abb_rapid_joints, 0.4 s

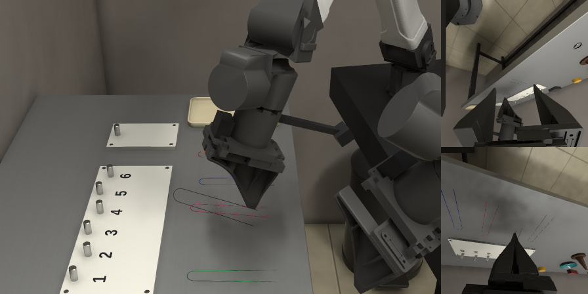R joints 44 34 82 45 102 39, 398 14 61, 37 7 -93, -5 100 6, 0. L joints 12 -30 143 34 73 -34, 292 224 108, 46 -40 -79, 75 65 12, 75. Camera 533 762 619, -10 -84 -53, -99 13 -2
T_ROB_R: MoveAbsJ [43.7,33.9,82.3,44.8,101.7,39.3], vmax, fine, tool0;
T_ROB_R: g_MoveTo 0.0;
T_ROB_L: MoveAbsJ [11.9,-30.3,142.6,33.7,73.0,-34.4], vmax, fine, tool0;
T_ROB_L: g_MoveTo 75.0;

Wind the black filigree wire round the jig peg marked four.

T_ROB_R: MoveAbsJ [34.9,38.0,77.7,36.5,92.4,30.0], vmax, fine, tool0;
